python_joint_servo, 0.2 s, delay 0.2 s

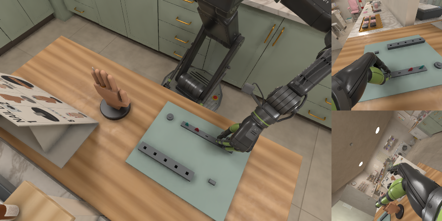R joints 22 35 20 108 -90 51 -121, 521 -298 341, 32 93 17, 94 -33 5, 96, tips 15 -12 123, 21 106 124, 4 106 125, -13 107 122, -28 104 102. L joints 44 81 -57 91 86 -33 38, 514 442 42, 15 -45 -88, -93 -36 2, 0, tips 15 -40 124, 17 -52 126, 6 -44 69, -10 -40 61, -21 -40 55. Torso joints 439. Base. Camera 806 459 643, -36 -33 -87, -69 72 1
right.servo_j([0.379, 0.605, 0.341, 1.882, -1.579, 0.888, -2.115])
right.gripper.move(0.096)
right.move_thumb(0.015, -0.012, 0.123)
right.move_index(0.021, 0.106, 0.124)
right.move_middle(0.004, 0.106, 0.125)
right.move_ring(-0.013, 0.107, 0.122)
right.move_little(-0.028, 0.104, 0.102)
left.servo_j([0.771, 1.407, -0.998, 1.591, 1.497, -0.582, 0.667])
left.gripper.move(0.000)
left.move_thumb(0.015, -0.040, 0.124)
left.move_index(0.017, -0.052, 0.126)
left.move_middle(0.006, -0.044, 0.069)
left.move_ring(-0.010, -0.040, 0.061)
left.move_little(-0.021, -0.040, 0.055)
torso.move(0.439)
base.move(0.000, 0.000, 0.000)

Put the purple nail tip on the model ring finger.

left.servo_j([0.797, 1.415, -0.980, 1.615, 1.483, -0.627, 0.695])
left.move_thumb(0.016, -0.049, 0.121)
left.move_index(0.019, -0.042, 0.122)
left.move_middle(0.007, -0.044, 0.065)
left.move_ring(-0.010, -0.041, 0.057)
left.move_little(-0.021, -0.041, 0.052)
